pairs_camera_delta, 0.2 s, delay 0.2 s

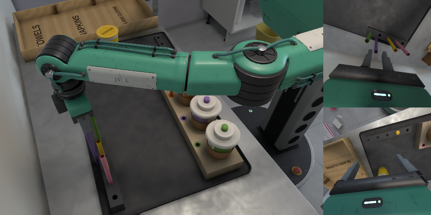R -41 -409 1084, 0 65 76, 30 73 -62, 109. L -197 39 690, 1 65 76, 48 66 -57, 28. Camera 1516, -1 -65 -76

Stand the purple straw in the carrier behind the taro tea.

R: position x=+0 y=+0 z=+0 | L: position x=-1 y=+5 z=+8 rotation rx=-0.2 ry=+0.0 rz=+0.1
